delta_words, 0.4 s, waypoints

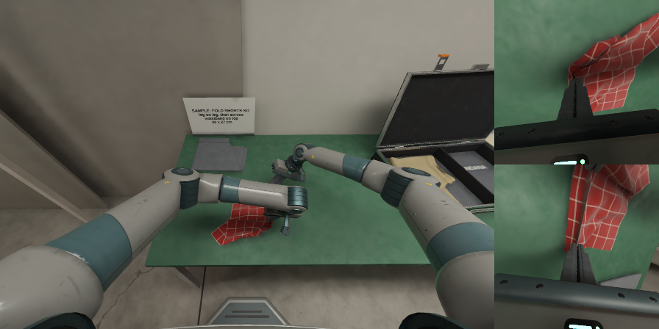R 105 756 509, -48 87 -7, -88 -48 0, 2. L 100 751 355, -18 96 23, -98 -19 0, 2. Base. Head 0 49. Camera 807, 0 75 66, 100 0 0

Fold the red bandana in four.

R right 26 down 24 tipleft 3 open 3 L right 26 down 23 tipleft 1 close 2 B500500500
